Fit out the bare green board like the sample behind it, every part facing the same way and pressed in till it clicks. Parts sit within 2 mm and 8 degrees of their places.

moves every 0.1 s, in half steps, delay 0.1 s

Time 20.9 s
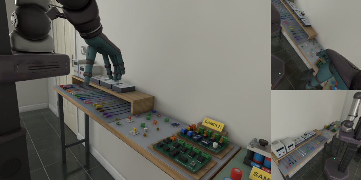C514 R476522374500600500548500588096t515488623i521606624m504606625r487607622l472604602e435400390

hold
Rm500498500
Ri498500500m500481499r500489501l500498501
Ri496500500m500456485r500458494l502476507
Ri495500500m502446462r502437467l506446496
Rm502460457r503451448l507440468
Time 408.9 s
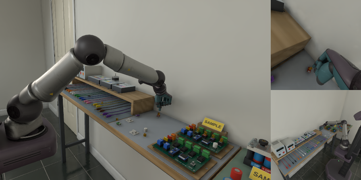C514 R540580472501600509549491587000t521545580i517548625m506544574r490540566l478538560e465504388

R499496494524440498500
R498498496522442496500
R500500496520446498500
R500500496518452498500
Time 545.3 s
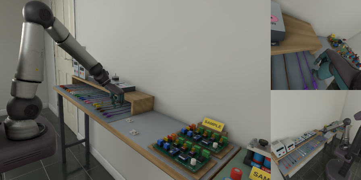C514 R478578475505600499599495487006t515531624i515562625m507543575r490540566l479539560e409474415

R409504632
R411504628502502498500
R416504614
R424506599
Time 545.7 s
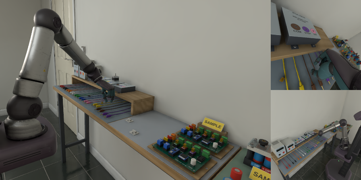C514 R462579498506600499599494485006t515531624i515562625m507543575r490540566l479539560e411477428

R436508578e504528559
R448508561
R466512539
R480512520
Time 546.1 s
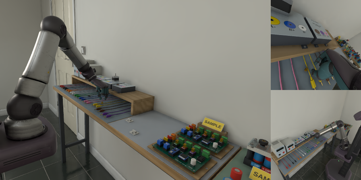C514 R451581512506600499599494485006t515531624i515562625m507543575r490540566l479539560e412482439

R491510507
hold
hold
hold
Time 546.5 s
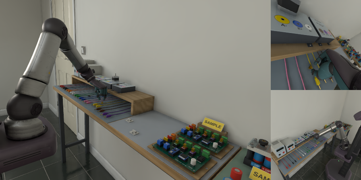C514 R449582514506600500599494485006t515531624i515562625m507543575r490540566l479539560e411484442

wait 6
R500498496
R502498496
hold
hold
R500498496
hold
hold
hold
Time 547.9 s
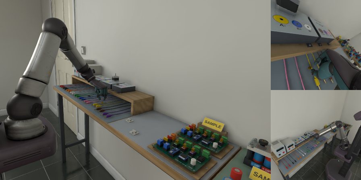C514 R450582514506600500599494485006t515531624i515562625m507543575r490540566l479539560e412483442

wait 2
R500512502500502500500
R499526506498504500500
R499530506
R500526502
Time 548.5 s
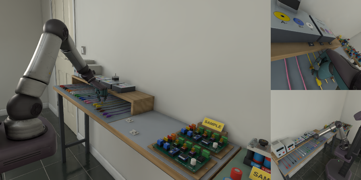C514 R450585515506600499598494484006t515531624i515562625m507543575r490540566l479539560e412484443

hold
hold
hold
Rt500505500i500495500
hold
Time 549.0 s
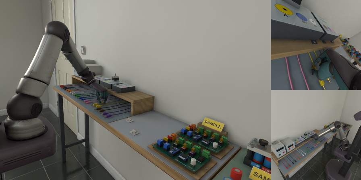C514 R450588515506600498598494484006t515531624i515562625m507543575r490540566l479539560e412486446

Ri500495500
Rt500504500i501494500
Rt500499500i501494500
Rt501505499i501494498m500500499l500500499
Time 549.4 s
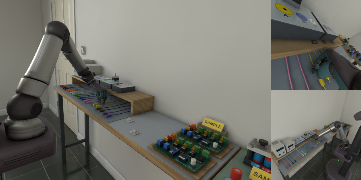C514 R450588515506600498598494484000t515536624i516557626m507543575r490540566l479539560e412486446

R500500498t501512497i502488496m500500497r500501498l500500498
Rt502517495i503485494r500500497l500500497
Rm500500497
Ri502485494m500500497r499500497l501501497
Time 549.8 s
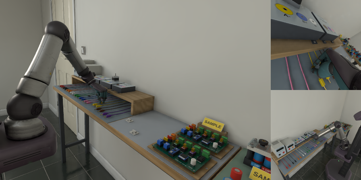C514 R450588515506600498598494484000t515536625i517555626m507544572r491541564l479539558e412486446

Rm500500497r500500497
Rm500500497r500500497l501501498
Rt503515495m500500497r500500497l500500498
hold
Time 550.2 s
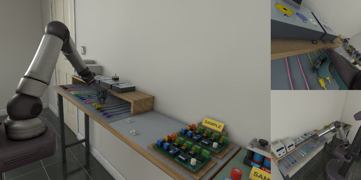C514 R450588515506600498598494484000t513537625i517555626m507544569r490540560l479540555e412486446

R498496500m500500497r500501497l500500498
R487478511
R473460528500496500500m500500497l500501498
R444456557500492500500
